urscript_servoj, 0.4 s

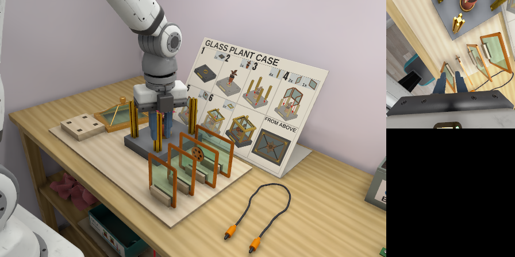R joints 3 12 125 1 43 -60, 461 -20 172, 0 1 -100, 83 -55 0, 22. Torso joints 449. Camera -45 -438 563, 73 47 -50, 56 -83 4
servoj([0.0539, 0.2152, 2.1816, 0.0094, 0.7439, -1.0489])
rq_move(204)
set_torso([0.449])

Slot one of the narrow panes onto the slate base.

servoj([0.1116, 0.1825, 2.2564, -0.0051, 0.7000, -1.3904])
